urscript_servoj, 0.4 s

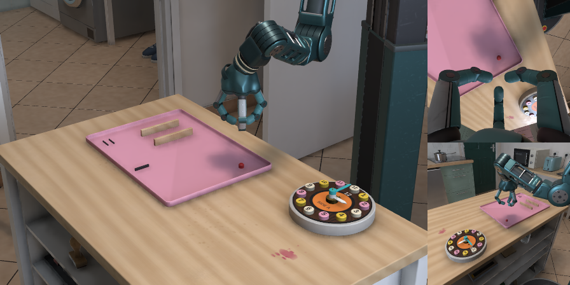R joints -50 10 106 -43 -109 -109, 356 217 119, 0 0 -100, -78 63 0, 25, tips 0 -21 136, 18 10 137, -18 10 137. Torso joints 762. Base. Camera 684 1746 860, -15 -88 -45, -98 18 -2
servoj([-0.8668, 0.1709, 1.8567, -0.7434, -1.9017, -1.8947])
rq_move(213)
set_thumb([0.000, -0.021, 0.136])
set_index([0.018, 0.010, 0.137])
set_middle([-0.018, 0.010, 0.137])
set_torso([0.762])
set_base([0.000, 0.000, 0.0000])

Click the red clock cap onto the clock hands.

servoj([-0.8674, 0.1701, 1.8207, -0.7447, -1.9039, -1.8332])
set_torso([0.761])
set_base([0.000, 0.000, 0.0002])
